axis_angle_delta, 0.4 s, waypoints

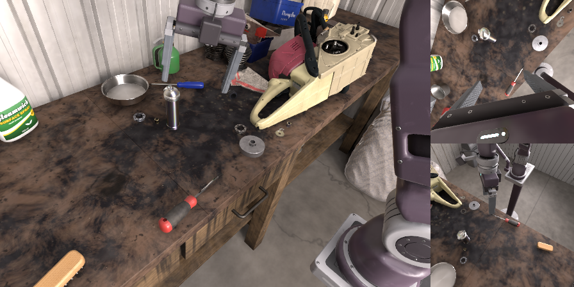R 542 30 267, 15 10 -98, -66 -73 -18, 110. Camera 187 352 567, 47 -53 -70, -69 -72 7

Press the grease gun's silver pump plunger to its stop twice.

position: 12.2 -5.8 -4.7; rotation: 0.20 -0.17 -0.97 27.9
